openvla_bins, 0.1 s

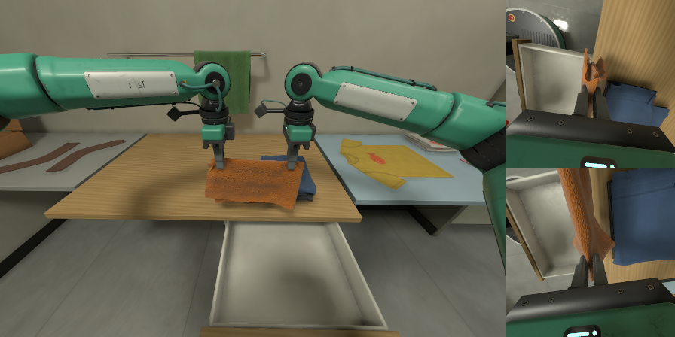R 107 -15 479, -1 82 57, 1 -57 82, 9. L -92 -16 478, 0 83 56, 1 -56 83, 9. Base. Head 0 34. Camera 1269, 0 -82 -57

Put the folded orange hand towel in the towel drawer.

128 128 128 128 128 128 18 128 128 128 128 128 128 15 121 112 128 128 128
